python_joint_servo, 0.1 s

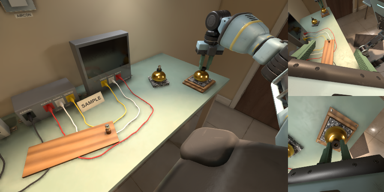R joints 114 83 -67 63 82 -103 -150, 416 -713 899, -1 0 -100, -77 -63 1, 23. L joints 99 32 -27 106 115 -91 125, 452 90 1083, -17 -85 -51, -81 41 -42, 110. Torso joints 313. Base. Camera 202 -61 1224, 54 -55 -64, -72 -70 0
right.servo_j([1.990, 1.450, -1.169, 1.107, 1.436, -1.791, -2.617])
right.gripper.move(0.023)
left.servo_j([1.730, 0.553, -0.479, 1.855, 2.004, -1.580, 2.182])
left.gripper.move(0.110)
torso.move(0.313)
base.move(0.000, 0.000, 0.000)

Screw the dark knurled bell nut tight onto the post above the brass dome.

right.servo_j([1.973, 1.449, -1.151, 1.104, 1.437, -1.792, -2.327])
right.gripper.move(0.001)
